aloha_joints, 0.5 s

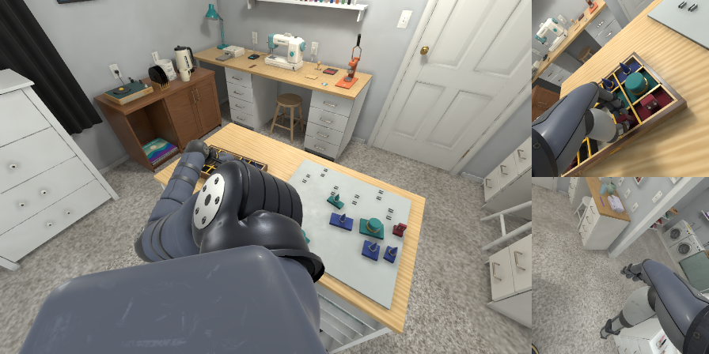R joints 103 39 -74 117 -107 98 -106, 496 -114 1293, 0 0 -100, 100 0 0, 96, tips 15 -12 123, 21 106 124, 4 106 125, -13 107 122, -28 104 102. L joints -41 18 80 87 61 -62 -29, 29 711 911, 0 -1 -100, -68 -74 1, 8, tips 14 -35 124, 23 -59 125, 6 -58 125, -10 -43 56, -22 -42 50. Torso joints 829. Base. Head 79 46. Camera 65 78 1541, 13 68 -72, 98 -19 0
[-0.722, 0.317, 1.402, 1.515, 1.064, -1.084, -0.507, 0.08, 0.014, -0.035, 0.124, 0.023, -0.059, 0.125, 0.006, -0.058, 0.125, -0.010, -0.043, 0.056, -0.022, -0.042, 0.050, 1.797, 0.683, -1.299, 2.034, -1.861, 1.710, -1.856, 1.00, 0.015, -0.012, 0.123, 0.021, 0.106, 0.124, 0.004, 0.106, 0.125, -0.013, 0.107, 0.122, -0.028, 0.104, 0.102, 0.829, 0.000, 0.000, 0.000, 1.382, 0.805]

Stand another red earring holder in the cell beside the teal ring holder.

[-0.749, 0.318, 1.424, 1.573, 1.068, -1.124, -0.460, 0.19, 0.014, -0.030, 0.124, 0.023, -0.064, 0.125, 0.007, -0.063, 0.125, -0.010, -0.042, 0.056, -0.021, -0.042, 0.050, 1.797, 0.685, -1.299, 2.034, -1.861, 1.710, -1.857, 1.00, 0.015, -0.012, 0.123, 0.021, 0.106, 0.124, 0.004, 0.106, 0.125, -0.013, 0.107, 0.122, -0.028, 0.104, 0.102, 0.829, 0.000, 0.000, 0.000, 1.381, 0.806]
